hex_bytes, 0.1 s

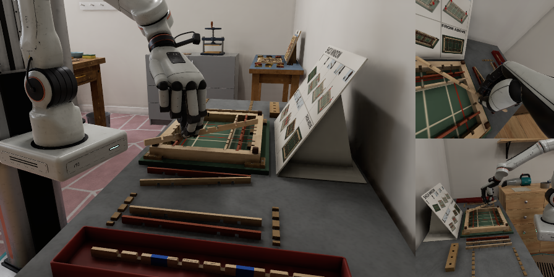R -47 237 723, 1 100 -2, 50 -2 -86, 1, tips 21 55 176, 34 77 178, 9 78 177, -14 61 79, -31 60 72. Camera 314, 0 34 94, 100 0 0

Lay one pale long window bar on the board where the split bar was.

83B7B68058087F671CFFF800800800800800800800800800800800800800800800
